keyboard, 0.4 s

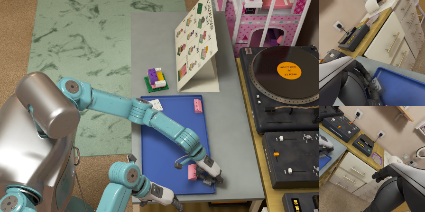R 27 1251 599, 0 100 0, 98 0 -18, 96, tips 15 -12 123, 21 106 124, 4 106 125. L 215 1481 823, 0 100 0, -92 0 38, 13, tips 17 -27 106, 18 -67 107, 6 -43 75. Base. Camera 1500, 1 78 63, 100 -2 0

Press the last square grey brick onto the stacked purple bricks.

L> x6 thumb 1 -5 0 index 0 4 1
